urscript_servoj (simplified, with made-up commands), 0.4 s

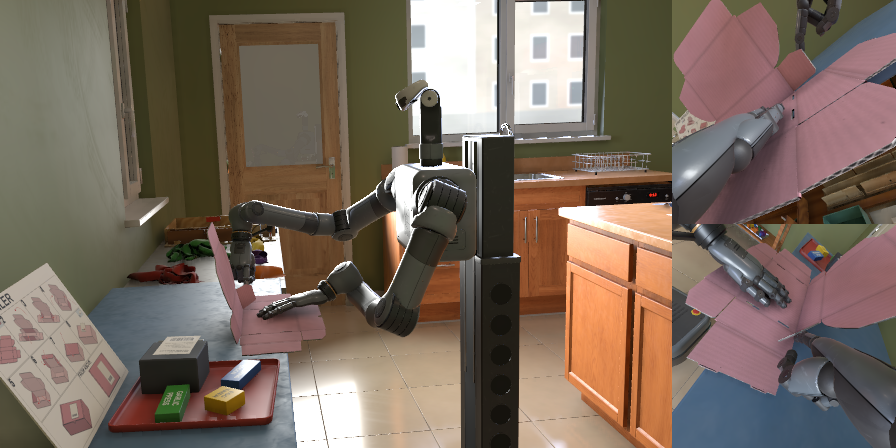R joints 36 46 -23 92 75 -91 -48, 585 -246 843, -3 -22 -98, 16 96 -22, 0, tips 36 81 87, 33 141 98, 6 41 65, -13 37 59. L joints 25 16 -77 101 -31 -94 94, 456 -49 754, 36 8 -93, -91 -19 -37, 28, tips 57 -103 74, 33 -142 97, 6 -153 101, -22 -144 98. Torso joints 589. Base. Camera 485 1763 1351, -9 -98 -16, -99 10 -4
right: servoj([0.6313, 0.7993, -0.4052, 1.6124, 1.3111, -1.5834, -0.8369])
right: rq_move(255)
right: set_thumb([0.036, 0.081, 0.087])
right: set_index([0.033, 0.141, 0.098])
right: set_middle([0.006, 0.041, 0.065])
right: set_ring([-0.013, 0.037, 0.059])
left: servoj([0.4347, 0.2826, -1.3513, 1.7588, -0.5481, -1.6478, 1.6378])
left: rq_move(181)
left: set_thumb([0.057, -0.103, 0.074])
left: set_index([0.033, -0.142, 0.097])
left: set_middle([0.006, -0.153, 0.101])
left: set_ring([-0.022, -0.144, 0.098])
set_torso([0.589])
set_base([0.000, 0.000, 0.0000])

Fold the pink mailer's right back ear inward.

right: servoj([0.4515, 0.8209, -0.3830, 1.9247, 1.1566, -1.5127, -0.3966])
right: set_thumb([0.036, 0.082, 0.087])
right: set_index([0.033, 0.145, 0.094])
left: servoj([0.4248, 0.2835, -1.3327, 1.7579, -0.4835, -1.6269, 1.6144])
left: rq_move(220)
left: set_thumb([0.058, -0.104, 0.074])
left: set_index([0.032, -0.132, 0.106])
left: set_middle([0.006, -0.143, 0.111])
left: set_ring([-0.021, -0.133, 0.108])
set_base([0.000, 0.000, -0.0002])
